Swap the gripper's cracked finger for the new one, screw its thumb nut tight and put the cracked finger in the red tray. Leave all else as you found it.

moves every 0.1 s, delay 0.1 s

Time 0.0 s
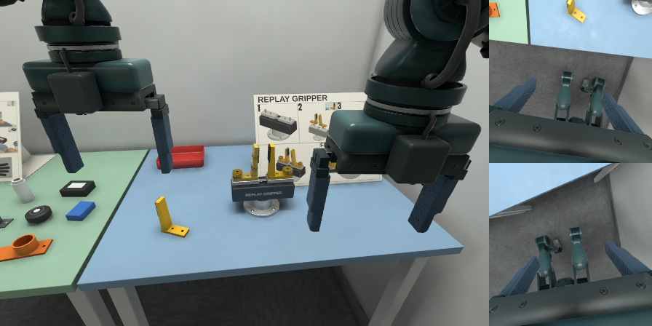C529 R536551301500600500600500498110e606508278 L461541316501600500600499498110e398498276 E501529

hold
B504498502
B513492507
B524484513
B535477519
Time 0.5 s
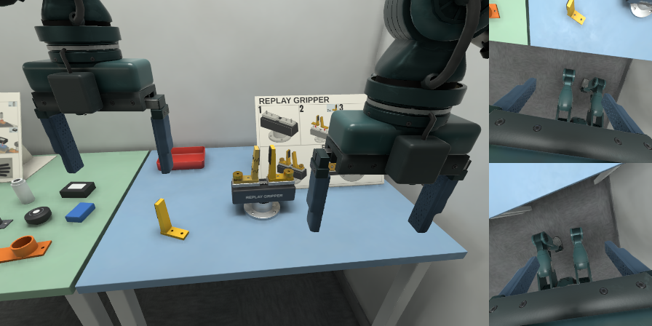C529 R536551301500600500600500498110e607508278 L461541316501600501600499498110e399498276 E501529

B543472523
B547470524
B545471524
B541474522
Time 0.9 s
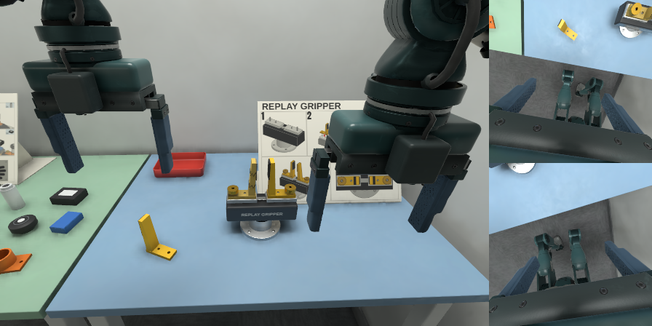C529 R536551301500600500600500498110e605508274 L461541316501600500600499498110e397498274 E501529

B533479518
B522486512
B510493506
hold
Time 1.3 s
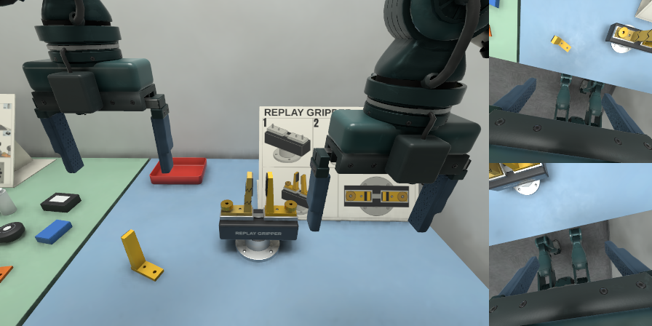C529 R536551301500600500600500498110e606508277 L461541316500600500600500498110e398498275 E501529

hold
hold
hold
hold
L507504508500503500491
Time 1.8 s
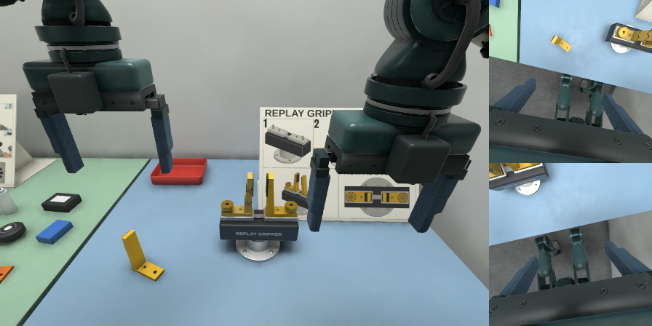C529 R536551301500600500600500498110e606508278 L461541316501600500600499498110e398498276 E501529

L515509516500506500475
L523513524500508500500
L527515529500510500469
L529516531500511501500e532504525
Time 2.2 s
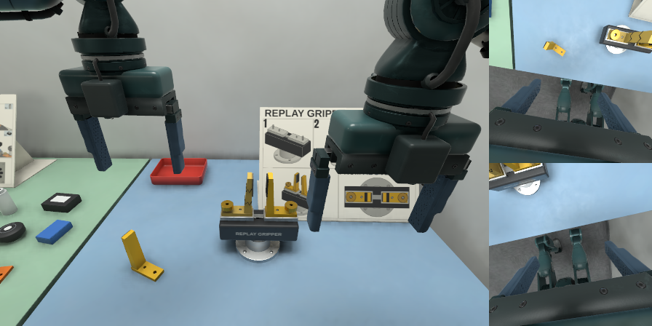C529 R536551301500600500600500498110e606508278 L467544322501600500600499490091e404498281 E501529

L529516532501511501472e533505524
L529516532501511500500e533508523
L529516531501511500477e534511522
L527516529501511500500e533512519
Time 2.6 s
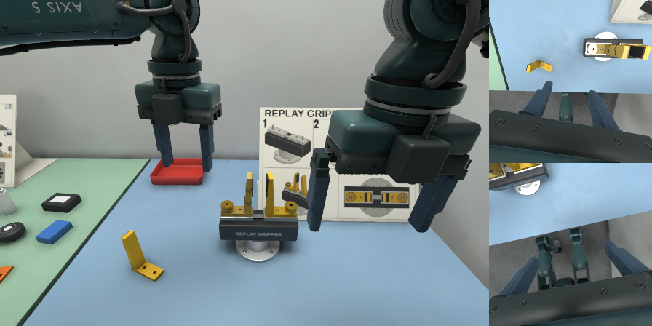C529 R536551301500600500600500498110e606508278 L479551336500600500597500474055e419501292 E501529

L524513526500510500490
L517509520500507500500
L512506513501504500500
L506503506
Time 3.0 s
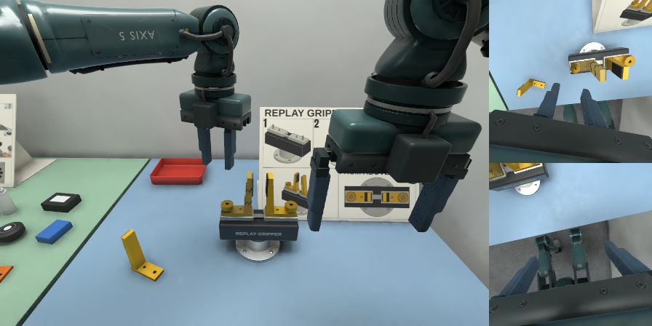C529 R536551301500600500600500498110e606508278 L490557346500600499592500461036e432506299 E501529

hold
hold
hold
hold
L502512499500501500500
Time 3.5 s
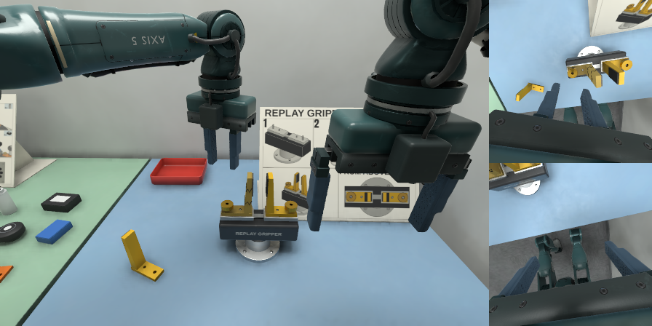C529 R536551301500600500600500498110e606508278 L491557348500600500591500460036e434507300 E501529

L504526499
L503538499
L501543500e495515507
L500539500e496512505
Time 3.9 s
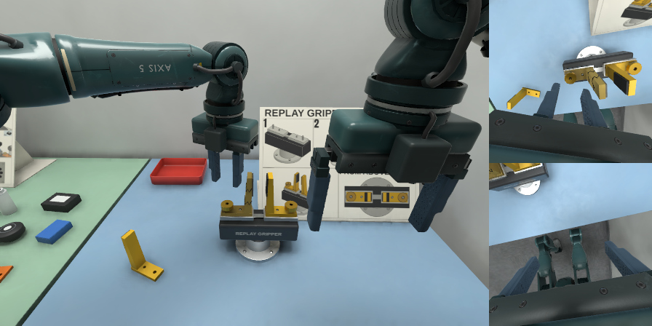C529 R536551301500600500600500498110e606508278 L493570347500600500591500459036e433511302 E501529

L499531500
L500522500
L500516500
L500509500
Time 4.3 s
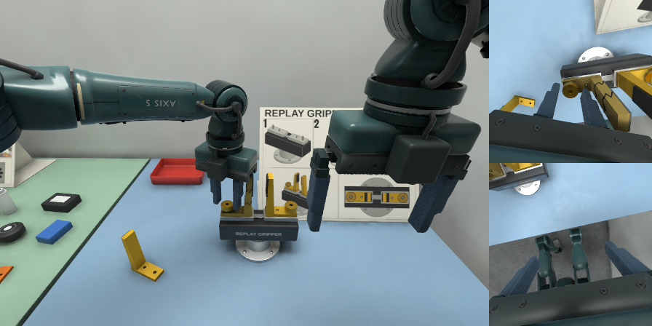C529 R536551301500600500600500498110e606508278 L493582347500600500591500459036e432516304 E501529

hold
hold
L500499500500500500474
hold
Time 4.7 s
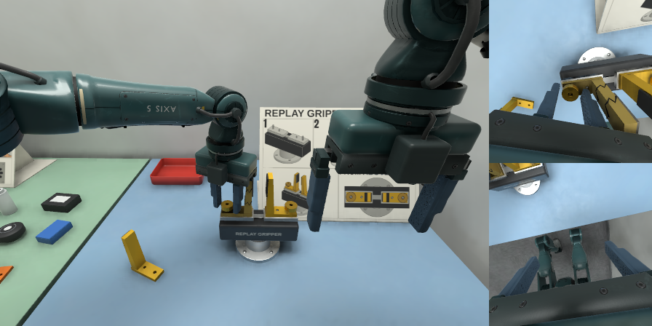C529 R536551301500600500600500498110e606508278 L492584347500600500591500459034e432517305 E501529

hold
hold
hold
hold
L500500500501477499500
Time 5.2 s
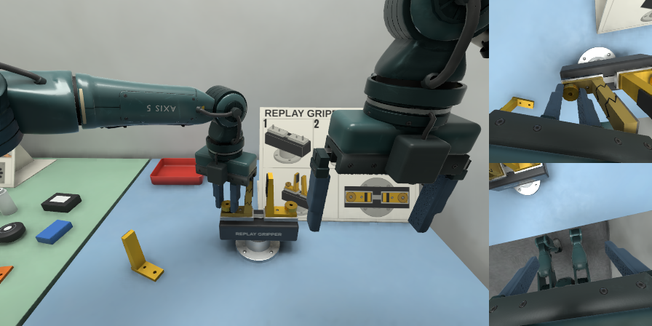C529 R536551301500600500600500498110e606508278 L492584347500600500591500459024e432517305 E501529

L500500501501454499500
L500499501501445499500e506488496
L500499501501444500500
L500499501501444499500
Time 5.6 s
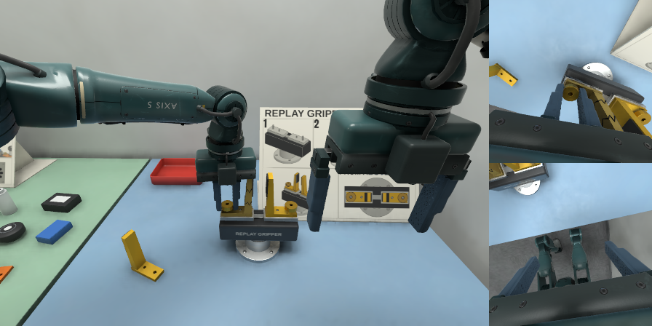C529 R536551301500600500600500498110e606508278 L492584347500600500597500522024e433514304 E501529

L500499501502444499500
L500499502502444500500e507488495
L500499502501445500500
L500499502502444499500
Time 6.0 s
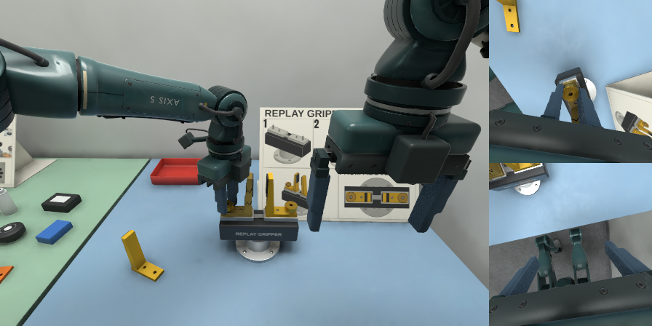C529 R536551301500600500600500498110e606508278 L493584347500600499549501587024e436510302 E501529

L500499502502444499500
L500499502502444500500e502497498
L500499502502445500500e499500500
L499499502502445499500e498500500
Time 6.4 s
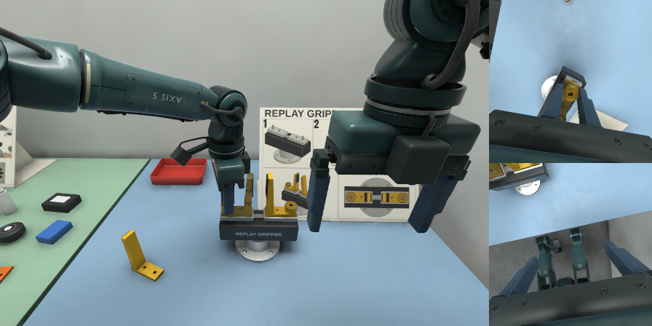C529 R536551301500600500600500498110e606508278 L493584347500600499467501594024e438507301 E501529

L499499502502444499500e499498499
L499499502502444500500e500499499
L499499502502444500500
L499499502502444500500e499500500
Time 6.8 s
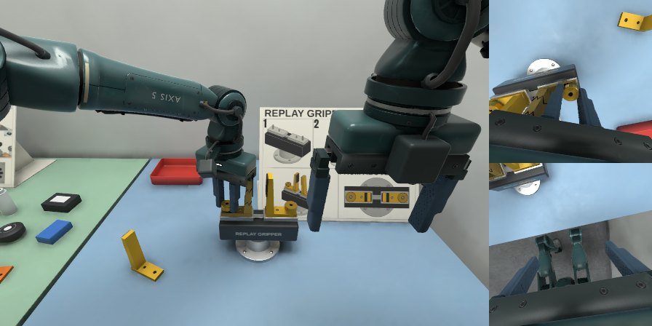C529 R536551301500600500600500498110e606508278 L493584347501600499404501529024e438507301 E501529

L499499502502445500500
L499499502502444500500e499499500
L499499502502444500500
L499499502501444500500e499501500
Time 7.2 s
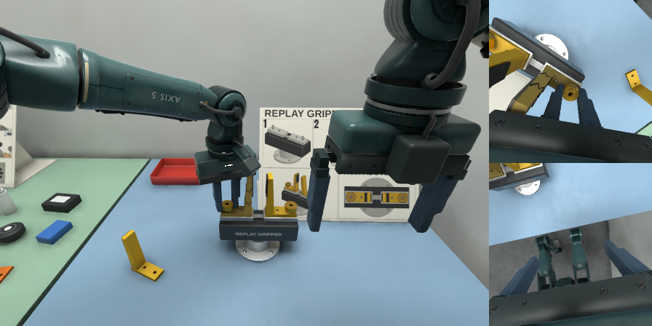C529 R536551301500600500600500498110e606508278 L492584347500600499409500457024e438507301 E501529

L499499502501445500500e497503501
L499499502502445500500e499499499
L499498502502444499500
L499498502502444499500
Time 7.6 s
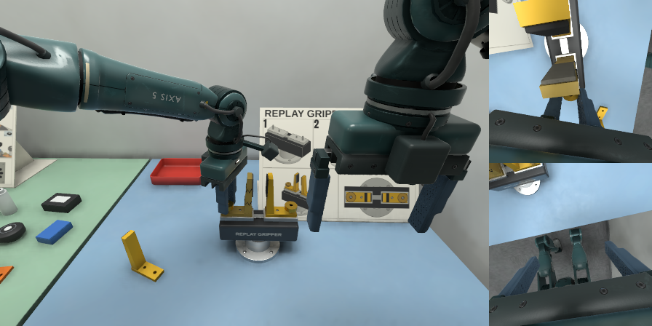C529 R536551301500600500600500498110e606508278 L492584347500600499471499404024e438507301 E501529

L499498502502448500500
L499498502502467500500
hold
hold
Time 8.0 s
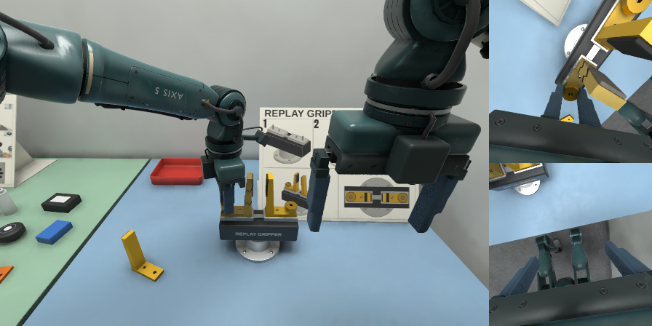C529 R536551301500600500600500498110e606508278 L492584347500600499531499405024e441504299 E501529

hold
L500498502501524500510
L500499501501547501509
L500500500501556501500
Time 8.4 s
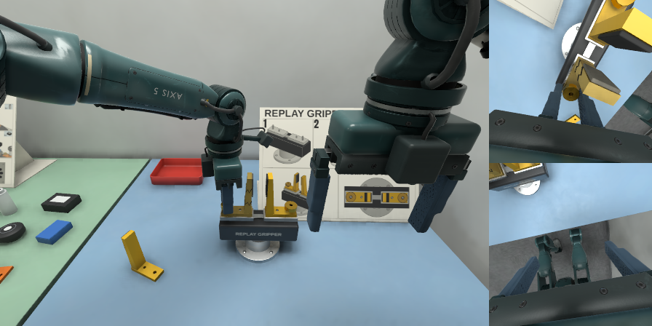C529 R536551301500600500600500498110e606508278 L492583348501600499508499400032e440505299 E501529

L500501499500557501500
L500501500499556501500
L500500500499556501500
L500500500499556501500
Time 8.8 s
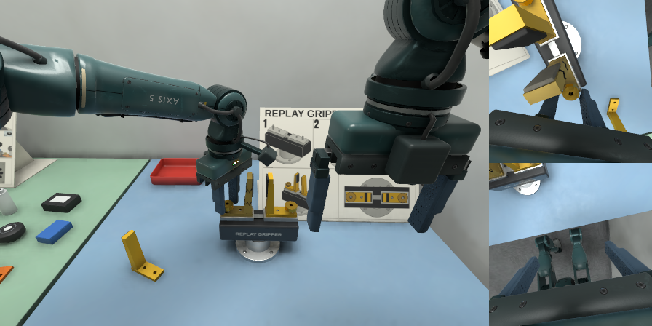C529 R536551301500600500600500498110e606508278 L492583347500600500430500428033e436509302 E501529

L500501499499556500500e495508503
L500501500499556500500
L501501500500556500500
L501500500500556500500
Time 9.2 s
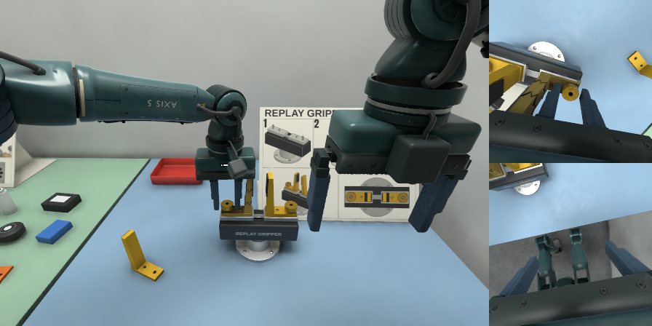C529 R536551301500600500600500498110e606508278 L492583348500600500400500505033e433513304 E501529

L500500499499556501500
L500500499499556501500
L500501500499556500500
L500500500499556500500e498506502
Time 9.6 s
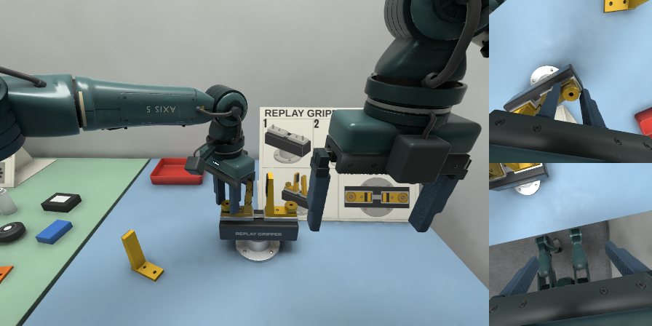C529 R536551301500600500600500498110e606508278 L492583347500600500437500578033e431518305 E501529

L500500500499556500500
L501500500500557500500
L500501500500557500500
L500500500499556501500
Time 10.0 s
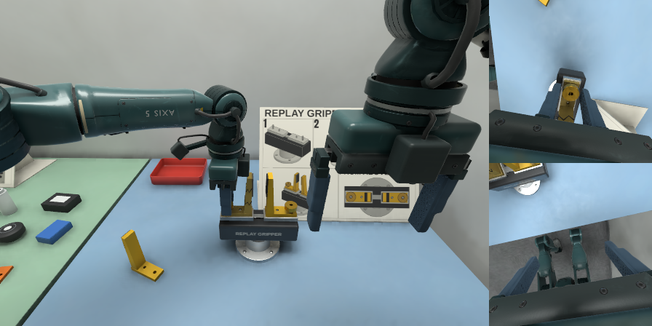C529 R536551301500600500600500498110e606508278 L493583348501600500517500599033e430522306 E501529

L500500499499556501500e500504501
L501501499499556500500
L500500500499556500500
L500500500500556500500
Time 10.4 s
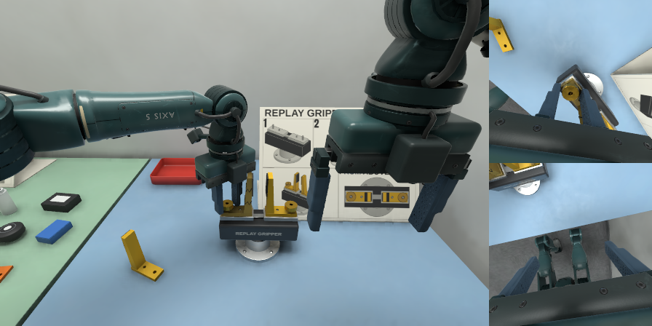C529 R536551301500600500600500498110e606508278 L493583347500600500585500553033e430524307 E501529

L500500500500556500500
L500500500499556501500
L500500500499552501495e501502501
L501500500500532500500
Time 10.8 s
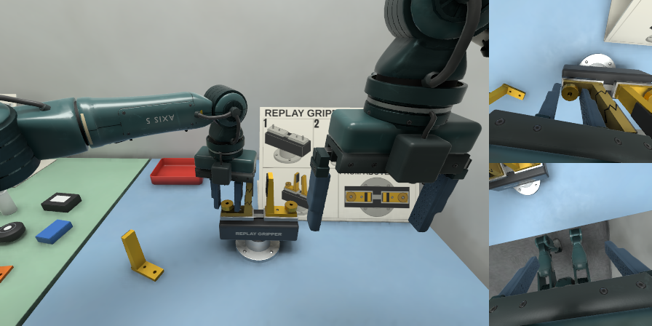C529 R536551301500600500600500498110e606508278 L492583347500600500593500464029e429528308 E501529

L501499500500506500490
L501500500500478500500
L501500500501457500500
L501500500501446499500
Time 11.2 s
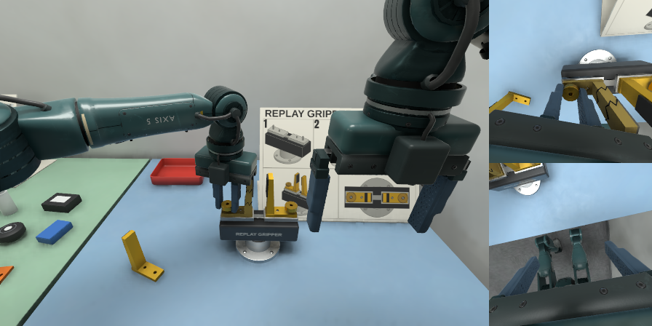C529 R536551301500600500600500498110e606508278 L492584348500600500597500476025e429528308 E501529

L501500500501443499492
L501500500501443499500e502491498
L501500500501444500504
L501499500501444500500
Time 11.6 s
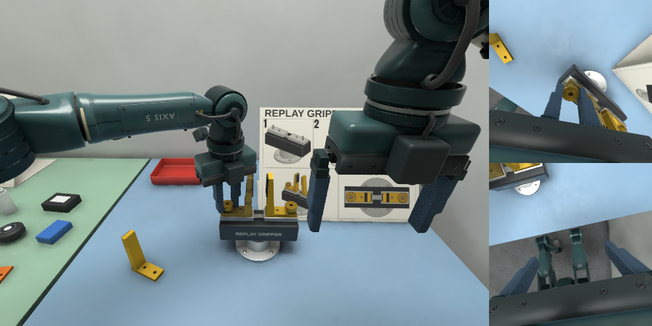C529 R536551301500600500600500498110e606508278 L492583347500600500576500565024e430524307 E501529

L500499500501444499500
L500499500501443499500
L500499500502444500500
L500499500502444500500e502489497
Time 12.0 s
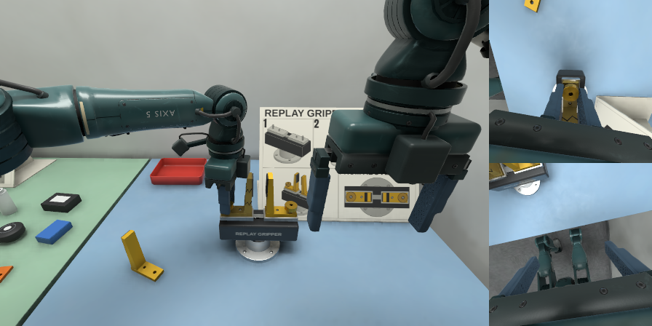C529 R536551301500600500600500498110e606508278 L492583347500600499512501599025e430522306 E501529

L500499500501444500500
L500499500501443500500
L500499500501444500500
L500499500502444500500
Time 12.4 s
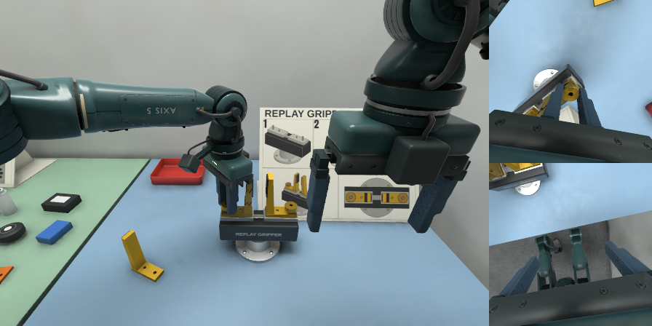C529 R536552301500600500600500498110e606508278 L493584348500600499426501567025e432518305 E501529

L500499500502444500500e504488495
L500499500501443500500
L500499500501443500500
L500498500501444500500
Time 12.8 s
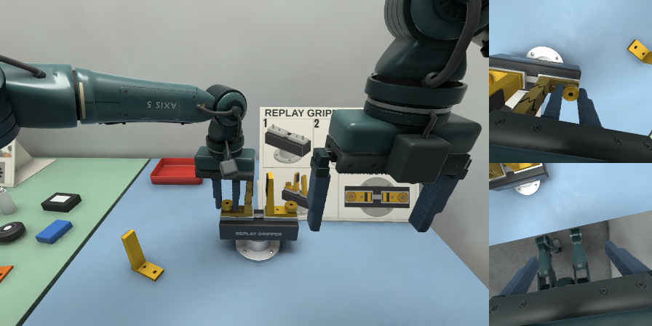C529 R536551301500600500600500498110e606508278 L492583348500600500400500500025e433515304 E501529

L500498500501444499500
L500498500501444499500e506486494
L500498500501444499500
L500498500501444499500
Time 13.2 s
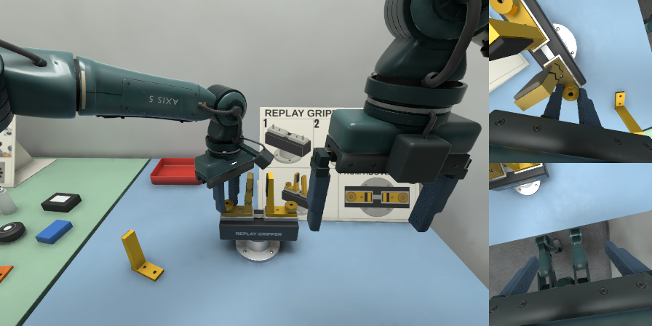C529 R536551301500600500600500498110e606508278 L492584347500600499434500425025e435510302 E501529

L501498501502443500500
L501498501502443500500
L500497501502448499500
L500497502501468499500
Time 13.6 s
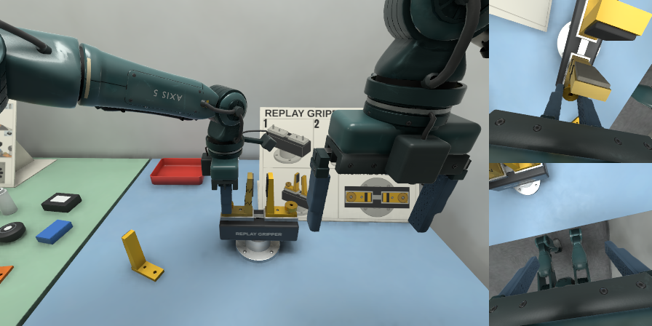C529 R536551301500600500600500498110e606508278 L492584347500600499512499401025e439506300 E501529

L500497502501488500500
hold
hold
L500500500500500500500
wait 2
